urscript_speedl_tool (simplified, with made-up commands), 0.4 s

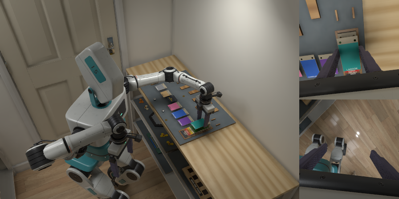R -156 1059 732, 0 100 0, -39 0 -92, 128. L 274 1239 1136, 0 100 0, 43 0 -90, 57. Base. Camera 1308, -2 68 74, 100 3 0

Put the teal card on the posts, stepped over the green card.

right: speedl(in_tool([0.000, 0.000, 0.000, 0.00, 0.00, 0.00]), a=5)
right: rq_move(0)
left: speedl(in_tool([0.012, -0.001, 0.024, 0.00, 0.00, 0.00]), a=5)
left: rq_move(153)
set_base([0.000, 0.000, 0.000])
